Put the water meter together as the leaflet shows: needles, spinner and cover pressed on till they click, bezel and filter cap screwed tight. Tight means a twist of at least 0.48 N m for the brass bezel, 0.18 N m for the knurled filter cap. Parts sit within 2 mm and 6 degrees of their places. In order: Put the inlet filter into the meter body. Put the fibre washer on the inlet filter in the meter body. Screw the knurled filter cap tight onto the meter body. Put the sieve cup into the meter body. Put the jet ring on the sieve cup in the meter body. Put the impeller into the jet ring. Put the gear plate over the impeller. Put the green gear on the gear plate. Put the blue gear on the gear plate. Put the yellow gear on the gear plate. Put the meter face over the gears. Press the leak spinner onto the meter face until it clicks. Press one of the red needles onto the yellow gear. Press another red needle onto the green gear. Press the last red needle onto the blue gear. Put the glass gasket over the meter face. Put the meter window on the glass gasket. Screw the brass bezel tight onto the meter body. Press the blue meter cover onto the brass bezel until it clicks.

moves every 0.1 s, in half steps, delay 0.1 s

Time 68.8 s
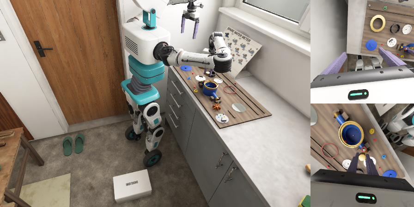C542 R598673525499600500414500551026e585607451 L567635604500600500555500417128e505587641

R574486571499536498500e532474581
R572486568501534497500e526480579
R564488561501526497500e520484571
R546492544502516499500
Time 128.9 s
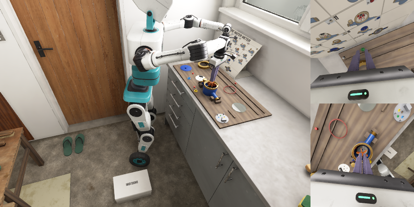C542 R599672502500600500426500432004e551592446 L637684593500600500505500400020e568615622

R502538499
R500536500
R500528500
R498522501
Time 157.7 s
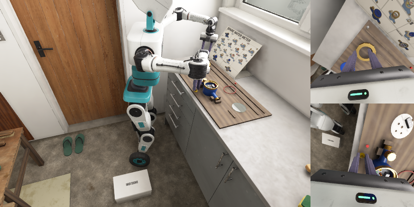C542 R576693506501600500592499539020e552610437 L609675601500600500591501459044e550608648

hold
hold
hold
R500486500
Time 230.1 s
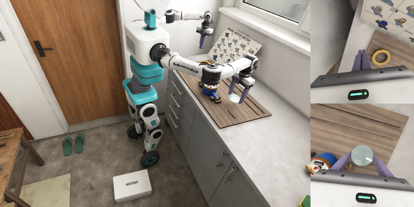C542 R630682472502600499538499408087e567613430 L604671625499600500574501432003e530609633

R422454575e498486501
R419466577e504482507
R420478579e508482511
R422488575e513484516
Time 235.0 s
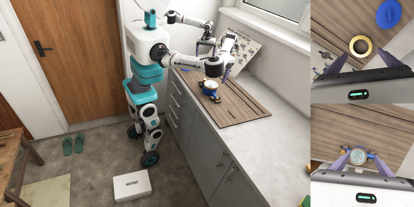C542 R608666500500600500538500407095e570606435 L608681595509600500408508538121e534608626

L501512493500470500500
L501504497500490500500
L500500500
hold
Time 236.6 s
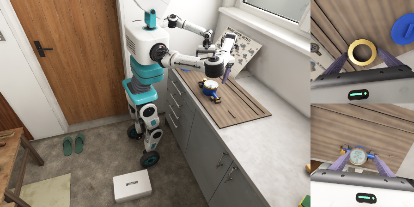C542 R608666500500600500537500407095e570606435 L609694593509600503401508512121e536614622

hold
hold
hold
hold
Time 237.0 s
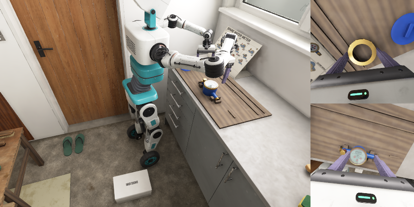C542 R608666500500600500537500407095e570606435 L609694593509600503401508512106e536614622

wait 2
L499488498
L499474494500496500500
L492452477498484501500
L483438455497470504500
L476434434497454506500
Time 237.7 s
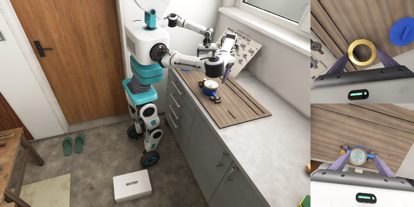C542 R608666500500600500537500407095e570606435 L608689591508600502401508507106e536611621

L471440420496446509500
L471446420496448509500
L474452430497456506500
L482466449496472502500
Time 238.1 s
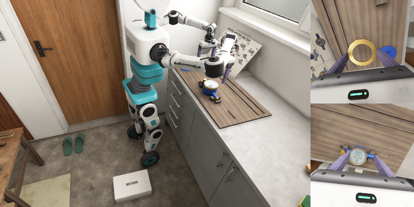C542 R608666500500600500537500407095e570606435 L602677575502600502405502470106e537604613

L488480470498486501500
L495490487
hold
hold
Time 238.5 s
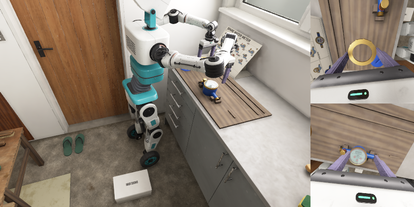C542 R608666500500600500538500407095e570606435 L600672567500600501410501457106e537601609

L500498500
B500500499
B500500492
B500500480
R499500498 B500500465
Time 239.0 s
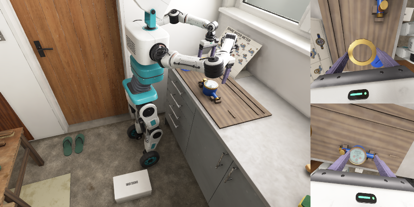C542 R607666498500600500536500407095e570606434 L600672565500600500409500459106e538601608

R498500496 B500500452
L500496496 B500500441
R499500498 B500500434
R499500498 B500500429
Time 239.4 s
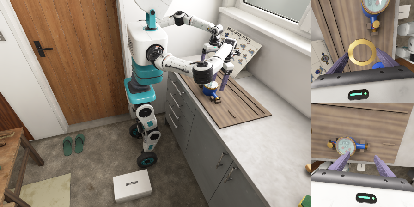C542 R600666478500600500521500402095e555606422 L603672545500600501404500473106e547601599

R499500498 L500498500 B500500428
B500500430
B500500435
B500500443
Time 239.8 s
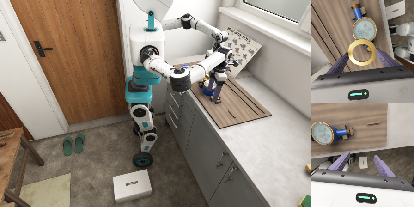C542 R584666453501600500500500400095e528606408 L602672518500600501400500495106e559601582

B500500454
R501500502 L499498503498500501500 B500500466
B500500480
L502498504
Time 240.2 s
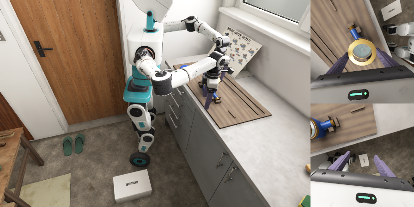C542 R573666440501600500487500401095e509606402 L599672502500600500400500507106e565601570

R502500504
hold
hold
hold
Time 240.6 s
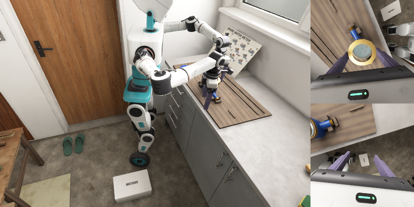C542 R573666440501600500487500401095e508606402 L599672502500600500400500508106e566601570

hold
hold
L500510500
L499524498500498500500
L499526498
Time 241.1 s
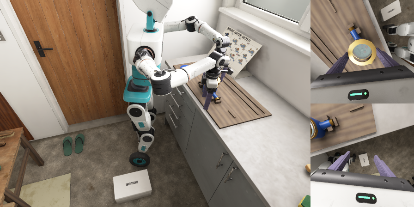C542 R573666440501600500486500401095e508606402 L599673502500600500400500508106e566602569

L500520500
L500516500
L500514500
L500508500
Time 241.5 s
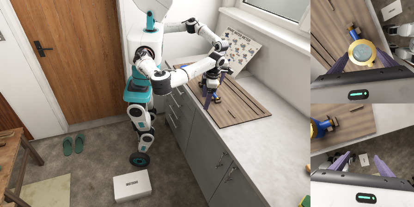C542 R573666440501600500486500401095e508606402 L599678502500600500400500507106e566604569

hold
hold
L500502500500534500500
L500502500500568500500
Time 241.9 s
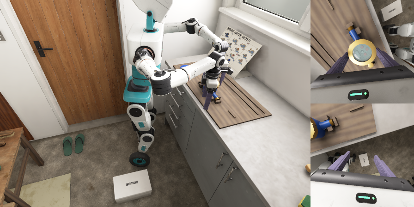C542 R573666440501600500486500401095e508606402 L599679502500600500400500510106e566605569

L500502500500590500500
L500502500500602500500
L500502500500608500500
L500502500500610500500
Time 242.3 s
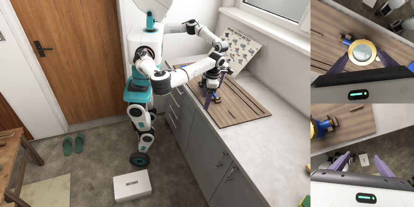C542 R573666440501600500486500401095e508606402 L599679502500600500431500572106e567607569

L500502500500610500500
L500502500500610500500
L500502500500610500500
L500502500500610500500
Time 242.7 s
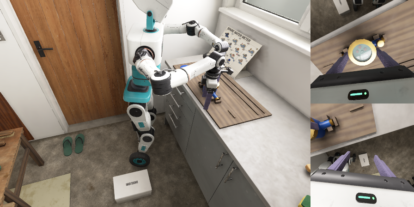C542 R573666440501600500486500401095e508606402 L599679502500600500507500600106e567609569

L500502500500610500500
L500500500500610500500
L500500500500608500500
L500500500500608500500
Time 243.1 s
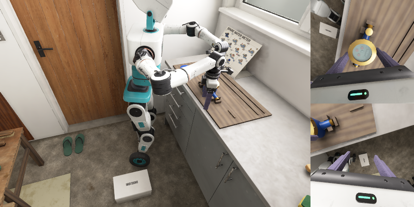C542 R573666440501600500486500401095e508606402 L599679502500600500579500562106e568610570

L500500500500610500500
L500500500500610500500
L500500500500610500500
L500500500500610500500
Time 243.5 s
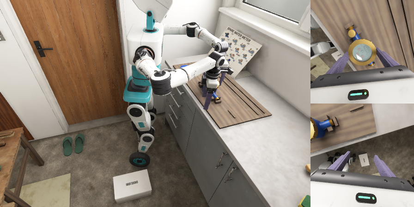C542 R573666440501600500486500401095e508606402 L599679502500600500599500484106e568612570

L502500499500608500500
L502500499500608500500
L500500500500610500500
L500500500500610500500
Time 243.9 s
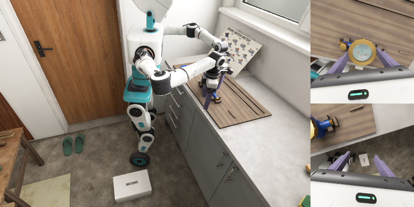C542 R573666440501600500486500401095e508606402 L599679502500600500555500416106e568613570

L500500500500610500500
L500500500500610500500
L500500500500610500500
L500500500500606500500
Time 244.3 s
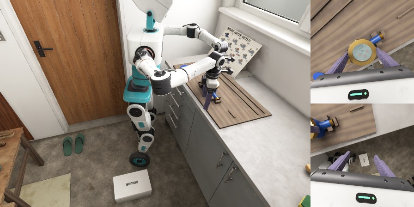C542 R573666440501600500486500401095e508606402 L599679502500600500475500403106e568614570

L500500500500596500500
L500500500500580500500
L500500500500546500500
hold
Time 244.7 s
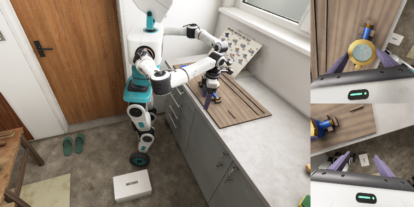C542 R573666440501600500486500401095e508606402 L599679502500600500421500439106e568614570

L500498500500502500500
hold
L500500500500500500510
L500500500500500500508
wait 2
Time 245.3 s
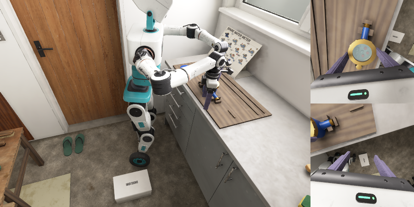C542 R573666440501600500486500401095e508606402 L599679502500600500420500441106e568614570

L500502500500494500500
L499502498500468500500
L499500498500436500500
L500498500500410500500
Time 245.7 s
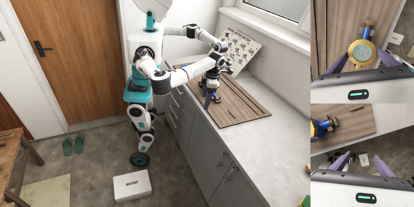C542 R573666440501600500486500401095e508606402 L599679502500600500426500433114e568614570

L500500500500396500500
L502500499500392500500
L502500499500390500500
L500500500500390500500
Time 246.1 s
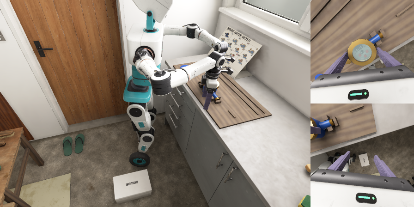C542 R573666440501600500486500401095e508606402 L599679502500600500491500400114e568614570

L500500500500390500500
L500500500497392499500
L500500500497392499500
L501498502500390500500e498490501
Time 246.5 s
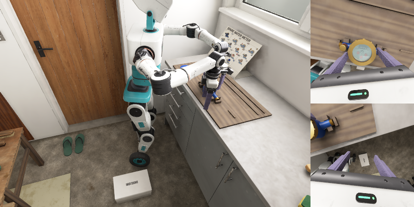C542 R573666440501600500486500401095e508606402 L599679502501600500567500426114e568613570

L503498501501390502500
L500500500500390500500
L497502499500390500500
L500500500500390500500
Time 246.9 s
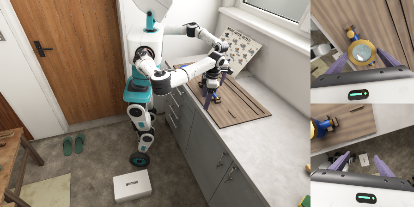C542 R573666440501600500486500401095e508606402 L599679502500600500600500500114e568612570

L502500499500390500500
L500500500500392500500
L500500500500392500500
L500498500500390500500
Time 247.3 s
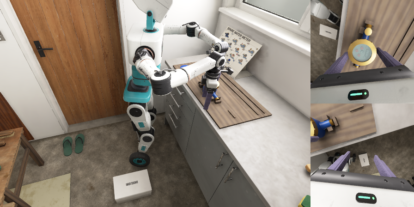C542 R573666440501600500486500401095e508606402 L599679502500600501567500574114e568611569

L498500501500390500500
L498500501500390500500e498488501
L500500500500392500500
L500500500500404500500
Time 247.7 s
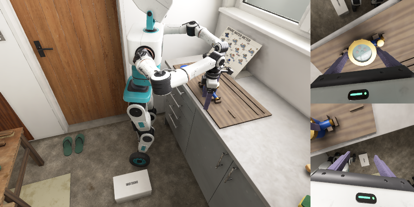C542 R573666440501600500486500401095e508606402 L599679502500600500491500600114e567609570

L500500500500422500483
L500500500500454500500
L500500500500484500500
hold
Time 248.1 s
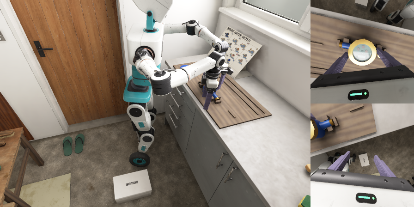C542 R573666440501600500486500401095e508606402 L599679502500600500438500579114e567608569

hold
hold
L500500500500506500500
L500500500500536500500
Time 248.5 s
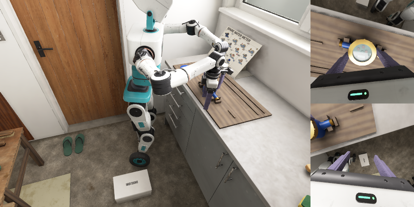C542 R573666440501600500486500401095e508606402 L599679502500600500437500578106e567608569

L500500500500570500500
L500500500500592500500
L500500500500604500500
L500500500500608500500
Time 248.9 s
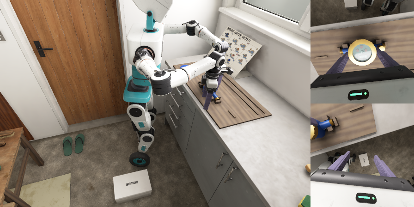C542 R573666440501600500486500401095e508606402 L599679502500600500478500598106e567609570

L500500500500610500500
L500500500500610500500
L500500500500608500500
L500500500500608500500
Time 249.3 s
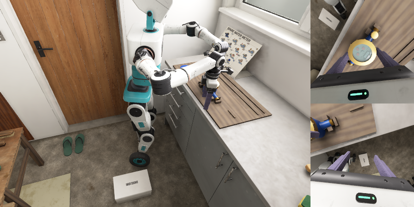C542 R573666440501600500486500401095e508606402 L599679502500600500557500582106e568610570

L500500500500610500500
L500500500500610500500
L500500500500610500500
L500500500500610500500
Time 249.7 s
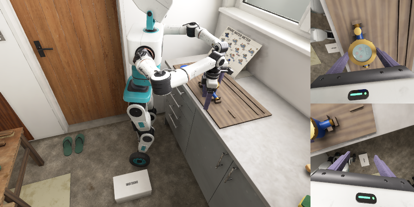C542 R573666440501600500486500401095e508606402 L599679502500600500599500513106e568612570

L500500500500610500500
L500500500500610500500
L500500500500608500500
L500500500500608500500
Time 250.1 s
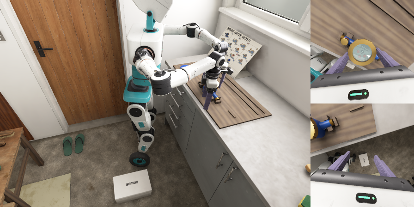C542 R573666440501600500486500401095e508606402 L599679502500600500576500436106e568613570

L500500500500610500500
L500500500500610500500
L500500500500610500500
L500500500500610500500
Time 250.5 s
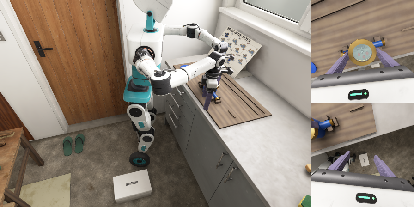C542 R573666440501600500486500401095e508606402 L599679502500600500504500400106e568614570

L500500500500608500500
L500500500500598500500
L500500500500582500500
L500500500500550500500
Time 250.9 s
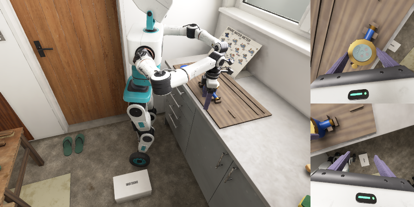C542 R573666440501600500486500401095e508606402 L599679502500600500432500427106e568615570

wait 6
L501500502
hold
hold
L501500502500500500510
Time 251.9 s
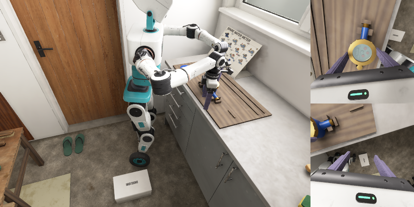C542 R573666440501600500486500401095e508606402 L599680502500600500417500444106e568615570

L501500502500500500509
hold
hold
L500500500
hold
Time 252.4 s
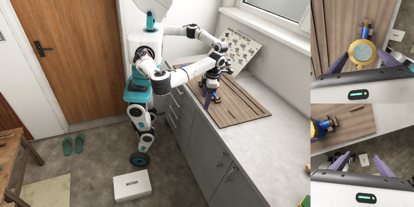C542 R573666440501600500486500401095e508606402 L599680502500600500417500444115e568615571

L499500498500480500500
L499500498500446500500
L500500500500418500500
L500500500500402500500
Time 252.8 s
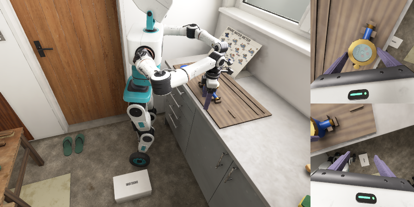C542 R573666440501600500486500401095e508606402 L599680502500600500435500424115e568615570

L500500500498394501500
L500500500498390501500
L500500500500390500500
L500500500500390500500
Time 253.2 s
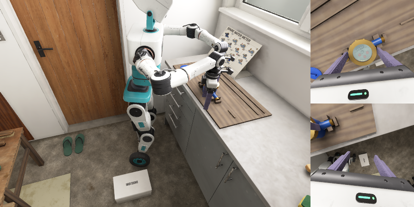C542 R573666440501600500486500401095e508606402 L599680502500600500510500401115e568614571

L500500500500390500500
L501500502500390500500
L500500500500390500500e497488499
L499500498500392500500
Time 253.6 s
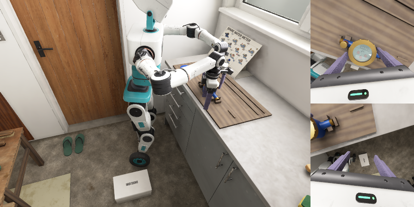C542 R573666440501600500486500401095e508606402 L599680502500600500580500441115e568613571

L500498500500392500500
L500500500498390501500
L500500500498390501500
L500500500500390500500
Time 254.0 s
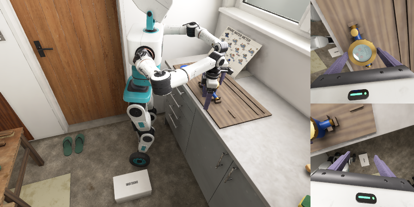C542 R573666440501600500486500401095e508606402 L599680502500600500598500519115e568611570

L500500500500390500500
L500500500500390500500
L500500500500392500500
L500500500500392500500
